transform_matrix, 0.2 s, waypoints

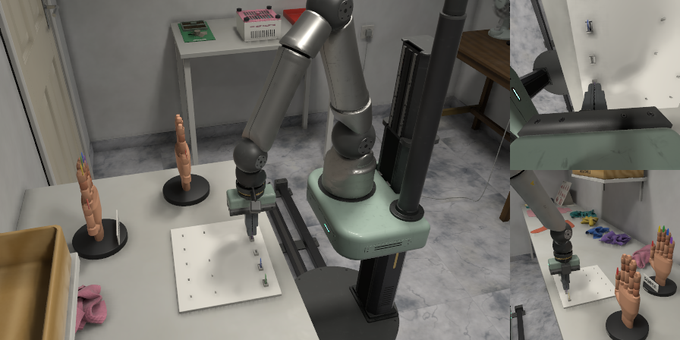R 356 136 41, 0 0 -100, 100 -3 0, 1. Camera 561 989 841, -20 -79 -58, -97 24 0
matrix: 0.033 0.999 -0.004 0.356 0.999 -0.033 0.004 0.136 0.003 -0.004 -1.000 0.041; gripper: 0.001

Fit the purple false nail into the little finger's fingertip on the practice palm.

matrix: 0.033 0.999 -0.007 0.356 0.999 -0.033 -0.002 0.136 -0.002 -0.007 -1.000 0.047; gripper: 0.000
